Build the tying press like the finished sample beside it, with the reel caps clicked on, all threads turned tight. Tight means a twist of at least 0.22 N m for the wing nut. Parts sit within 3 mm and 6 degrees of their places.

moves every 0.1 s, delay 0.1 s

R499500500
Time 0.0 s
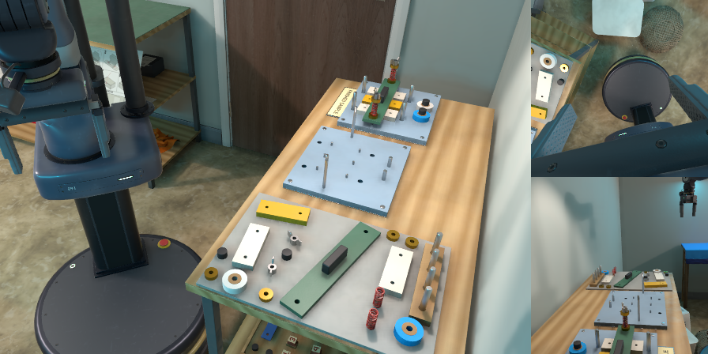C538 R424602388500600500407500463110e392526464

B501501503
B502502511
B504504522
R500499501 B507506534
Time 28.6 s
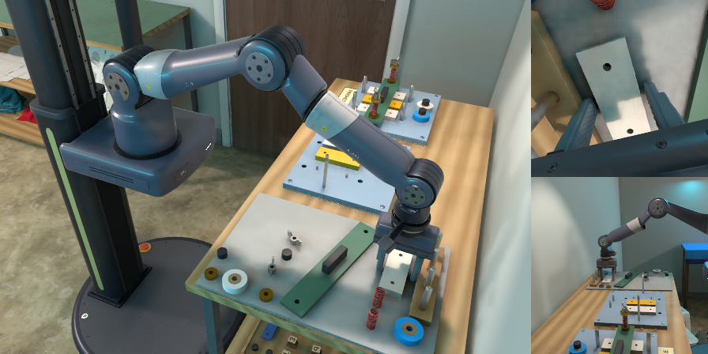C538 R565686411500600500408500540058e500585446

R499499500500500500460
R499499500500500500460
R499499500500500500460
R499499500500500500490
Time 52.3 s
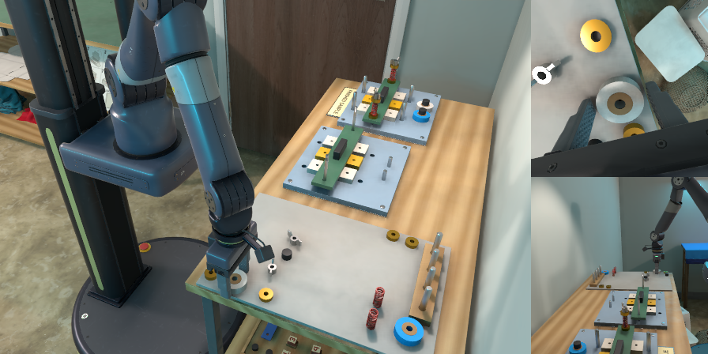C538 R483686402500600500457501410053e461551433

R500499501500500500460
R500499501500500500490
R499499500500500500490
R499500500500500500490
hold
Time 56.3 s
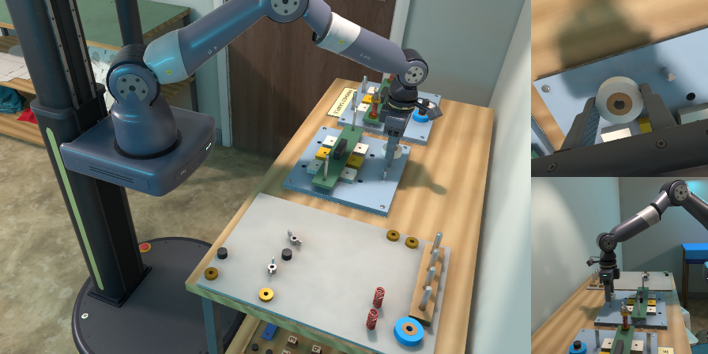C538 R577674500500600500461500408048e504572494

hold
hold
hold
R498498498
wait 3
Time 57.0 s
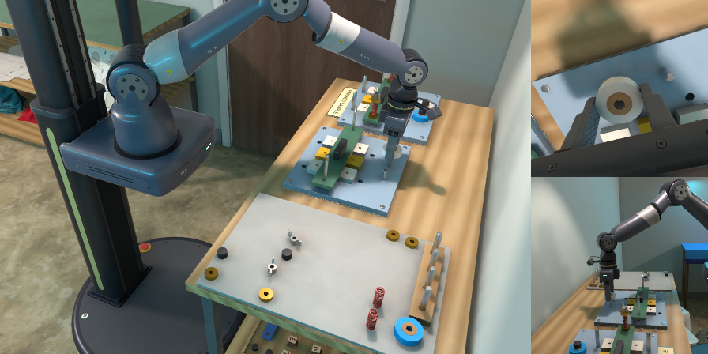C538 R577673500500600500461500408048e504571494

R499500500
R499501499
R499503499501500500500
R499504499
R499505499
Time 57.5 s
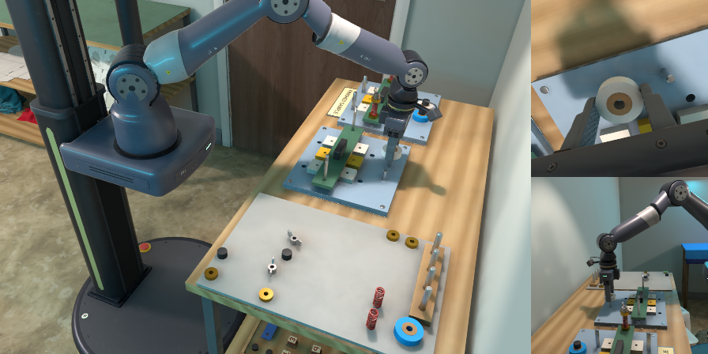C538 R577675500500600501461500408048e505573494

R499505499
R498505499
R498504500
R499504500
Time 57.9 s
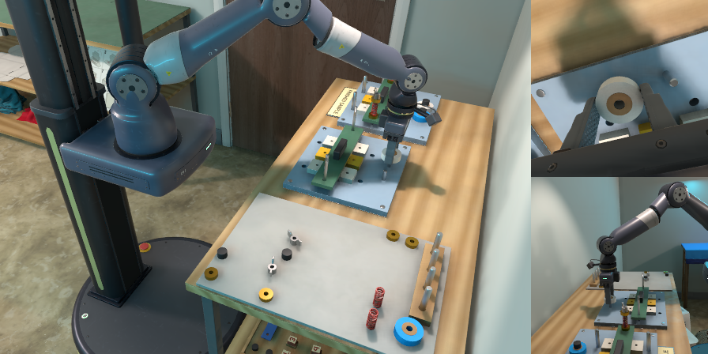C538 R577677500500600501461501408048e505574494

R499505500
R499505499
R499504499
R499504499
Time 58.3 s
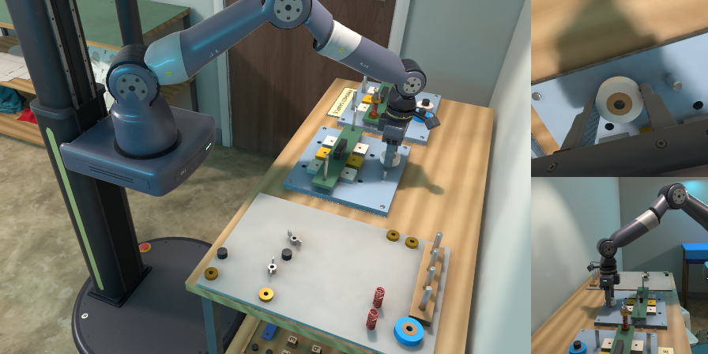C538 R577680500500600501461500408048e506575494

R499505500
R499505500
R499504500
R499504499
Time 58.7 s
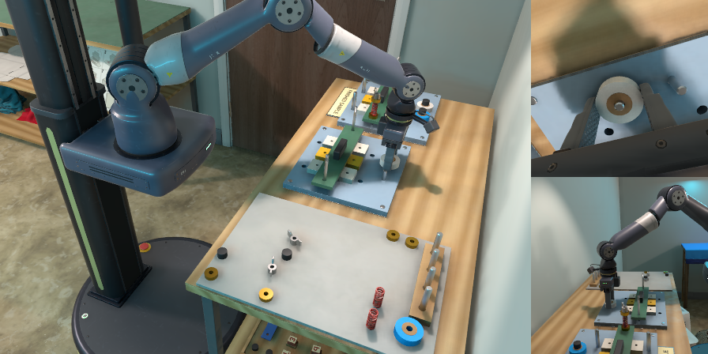C538 R577682500500600501461500408048e507577494

R499503499
hold
hold
R499500500500499500510
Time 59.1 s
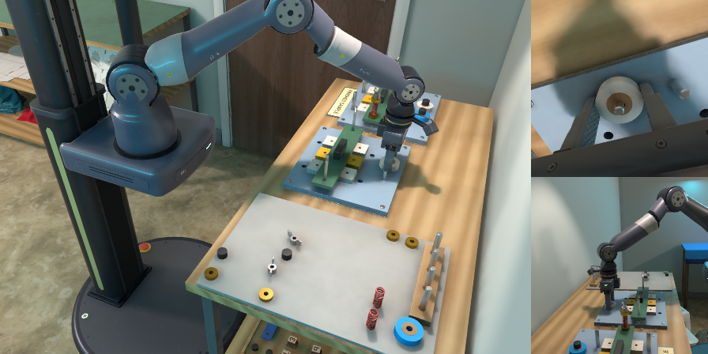C538 R577684500500600500461500408048e507577494

hold
hold
hold
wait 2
R498492499
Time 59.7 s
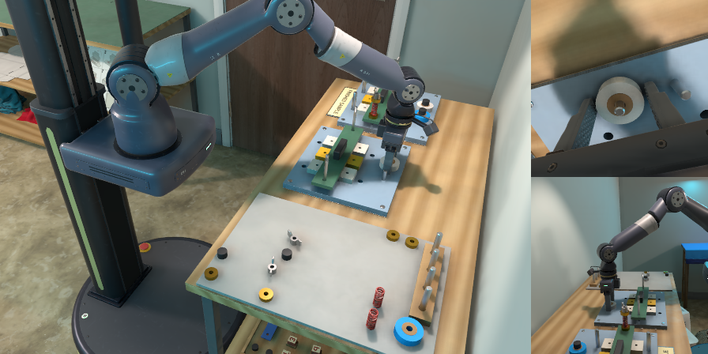C538 R577684500500600500462500407058e507578494

R498485499
R498476499
R498470497500501500500
R497469483500505499500
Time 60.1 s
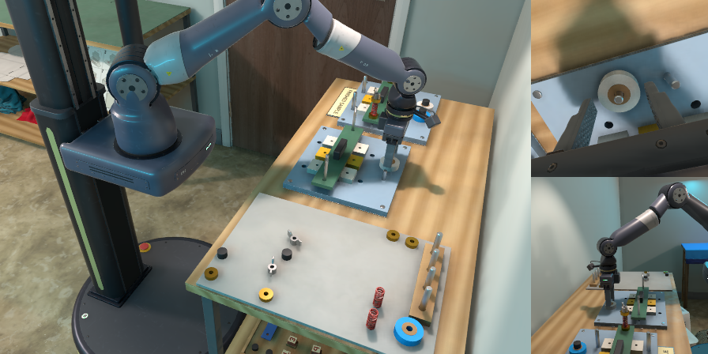C538 R577675499500600500462500408058e504572493

R494473466499509498500
R493479454499512497500
R492484449499514497500
R492487446498515497500
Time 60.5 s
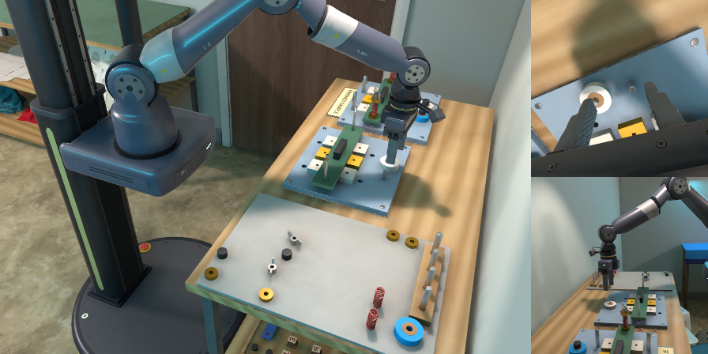C538 R575666481504600499447501415058e500564485

R492489445497514497500
R492491446497514498500
R492492446498515498500
R491492445497515498500
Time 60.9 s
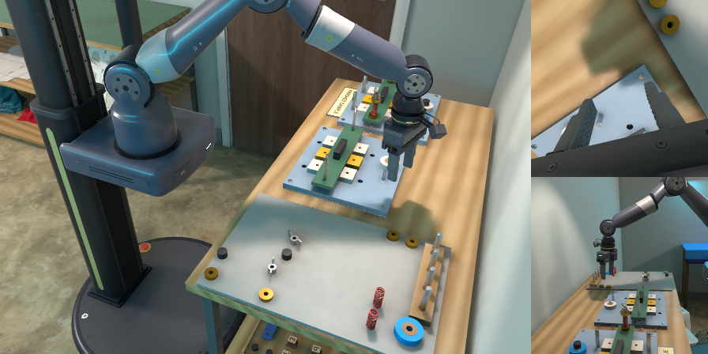C538 R573662458507600495429501429058e496561474

R491492446497514498500
R492492446497514498500
R491492444497515498503
R491493446496514498500
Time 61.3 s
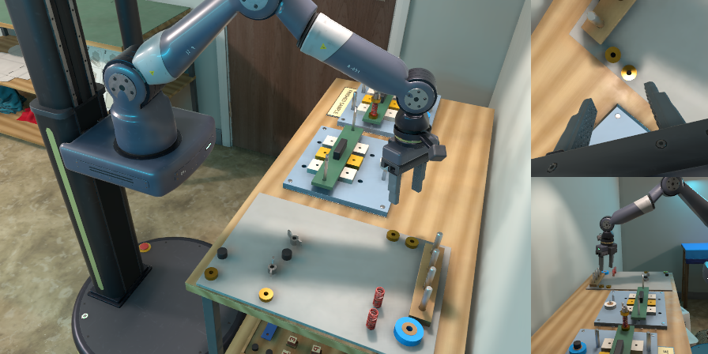C538 R570659434508599489416501446060e494561464

R491493445496514498500
R492494446497515498500
R491496446497515498500
R491499446496514499500
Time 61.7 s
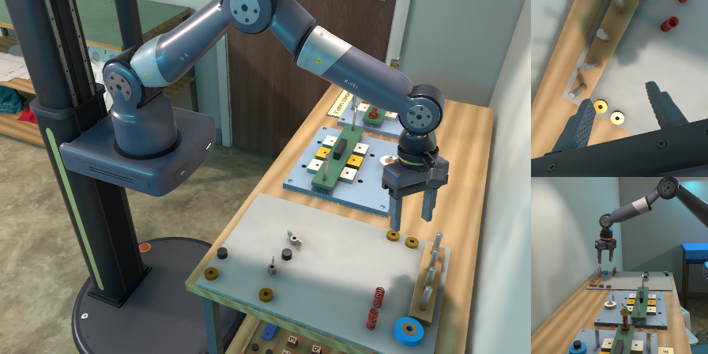C538 R567656410507598483406501466061e493565454

R491502446496514499500
R491506448496514499500
R492510451496513500500
R493516458497511500500
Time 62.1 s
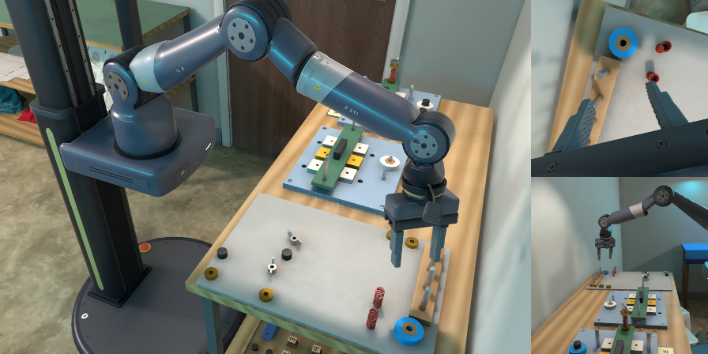C538 R565659388504597476401500486061e494575444

R494521465498509500500
R495527473498507500500
R496532481498506500500
R498527490
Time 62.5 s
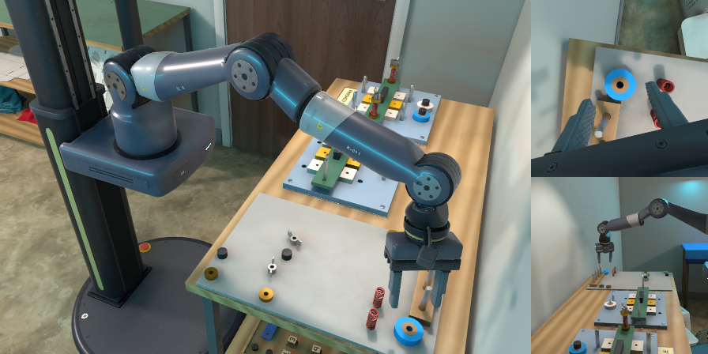C538 R563671375501596474400500497061e496589437

R499520496499501499500
R500510499
hold
hold
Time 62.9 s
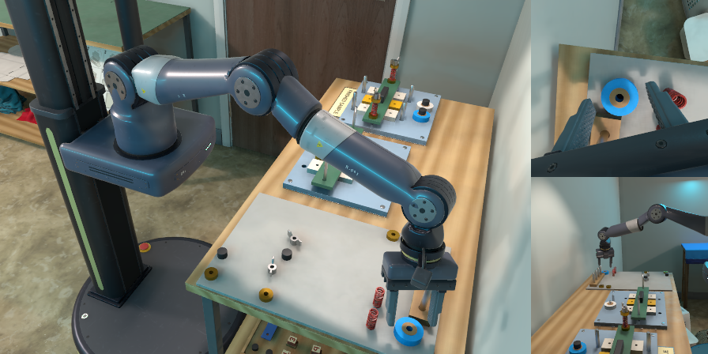C538 R563676374501596473400501498061e497592436

R499499501
hold
R500501501
R501509501
R502517501500500501500
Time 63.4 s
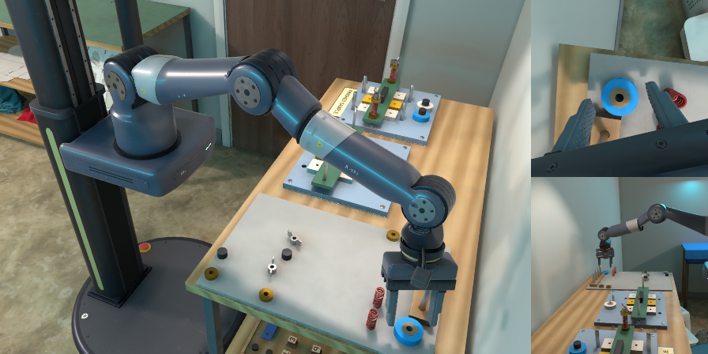C538 R563677374501596473400501498061e497593436

R502520500
R500517500
R499510500
hold
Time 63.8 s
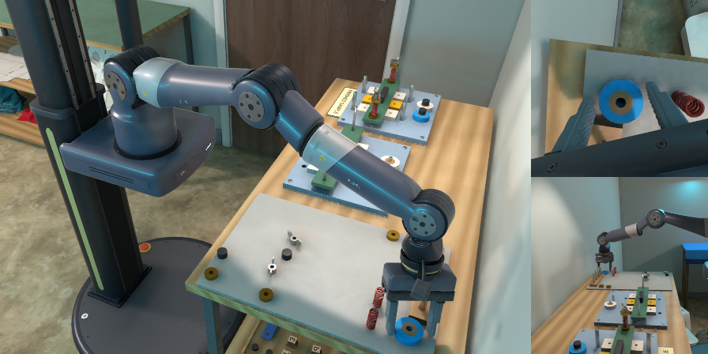C538 R564685374500596473400500498061e498600436

hold
R499499501499500500460
R499499501499500500460
R499499501500500500460
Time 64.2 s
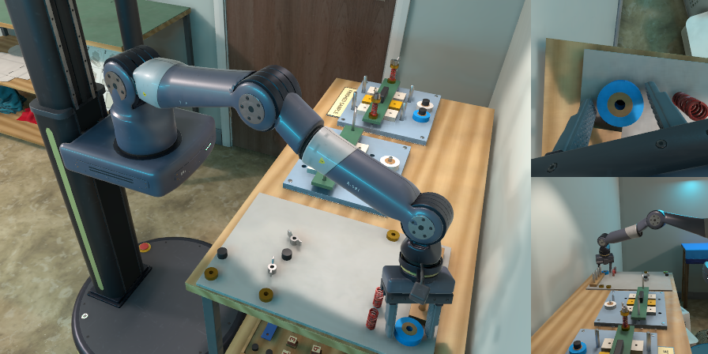C538 R564685374500596472400500498051e498599436

R499499500500500500460
R499499500500500500490
R499499501500500500490
R499499501500500500490
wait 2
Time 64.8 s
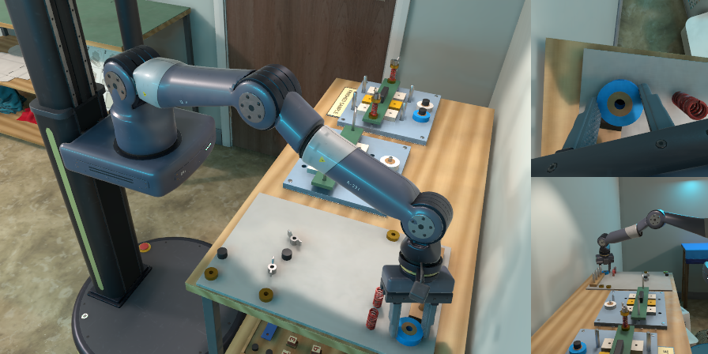C538 R564685375500596472400499498045e498599436

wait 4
R500499501
hold
hold
hold
R499492500
R499482501
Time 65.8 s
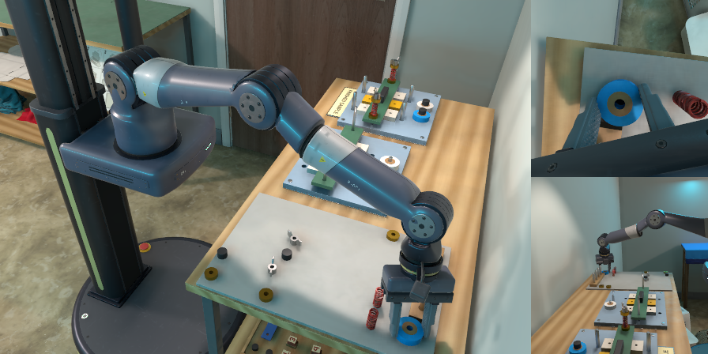C538 R564685375500596472400499498045e498599436

R499466503
R499455507500499500500
R500451516500498500500
R501455526501497500500
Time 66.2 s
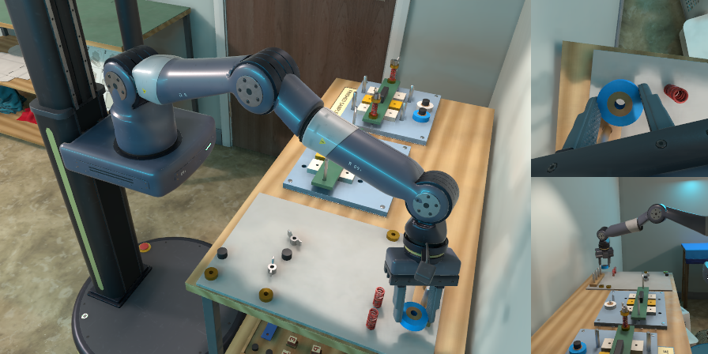C538 R564670377501596472400500497045e496585440

R502462536501496500500
R503471545500495500500
R504483550500494500500
R504491554500493500500
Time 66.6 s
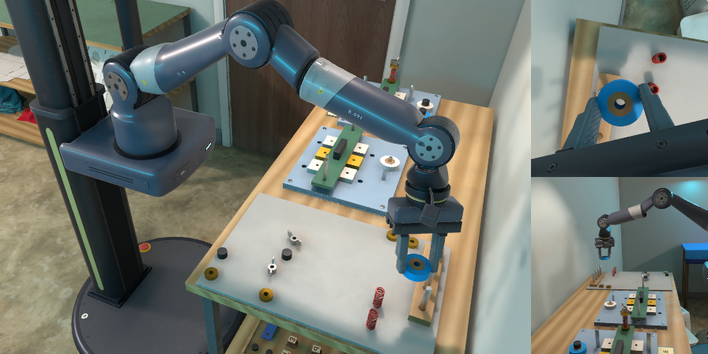C538 R565656393503596472400500490045e493569450

R504498554500493500500
R504502554500494500500
R504506552501494500500
R504509554501493500500
